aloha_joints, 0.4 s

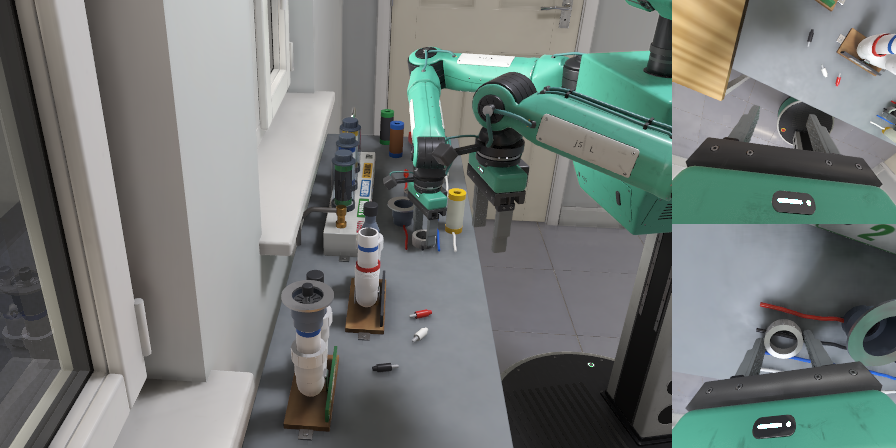R joints 85 44 -103 121 -102 78 -111, 466 -164 26, 0 0 -100, 17 -99 0, 58. L joints 121 59 -103 108 110 -99 50, 521 322 310, -1 0 -100, 2 -100 0, 70. Torso joints 547. Base. Camera 909 1187 828, -15 -86 -48, -99 17 1
[2.116, 1.029, -1.794, 1.884, 1.912, -1.725, 0.870, 0.64, 1.491, 0.767, -1.800, 2.107, -1.772, 1.358, -1.944, 0.52, 0.547, 0.000, 0.000, 0.000]

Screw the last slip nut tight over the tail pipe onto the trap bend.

[2.116, 1.029, -1.794, 1.884, 1.912, -1.725, 0.870, 0.64, 1.505, 0.772, -1.789, 2.116, -1.755, 1.371, -1.945, 0.36, 0.547, 0.000, 0.000, 0.000]
